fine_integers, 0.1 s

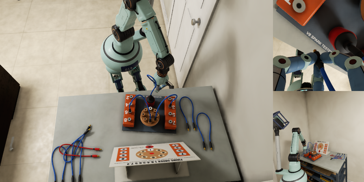R 402 41 123, 5 -8 -100, -30 -95 7, 7, tips 0 -11 144, 10 6 144, -10 6 144. Base. Camera 906 -359 1213, -44 21 -87, 44 90 0
40154,4103,12275,30284,-4623,928,688,0,-1112,14370,1002,613,14387,-986,582,14393,0,0,0

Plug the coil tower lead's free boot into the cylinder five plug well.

43574,7788,14079,29907,-4813,798,3864,0,1964,11981,-2672,-1548,10454,2794,-1572,10381,3,25,-1
